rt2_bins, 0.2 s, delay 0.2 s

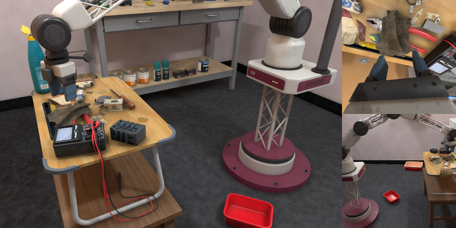R 1168 139 811, 0 0 -100, -47 88 0, 60. Camera 1232 986 1155, -41 -78 -47, -88 47 0

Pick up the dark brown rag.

0 127 126 124 128 128 128 92
